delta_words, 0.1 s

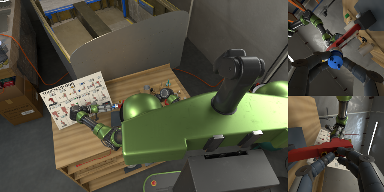R -80 1017 720, -99 0 -13, 0 -100 0, 4, tips 0 -11 146, 12 10 147, -12 10 147. L -225 1018 698, 99 -1 13, -9 69 72, 19, tips 0 19 144, 12 -18 146, -12 -17 145. Base. Camera 2066, -1 79 61, 100 1 0

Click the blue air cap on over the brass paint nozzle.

R left 3 near 1 tipaway 0 open 1t500500500i500500500m500500500 L right 3 close 15t500477490i500522491m500521491 B500500500
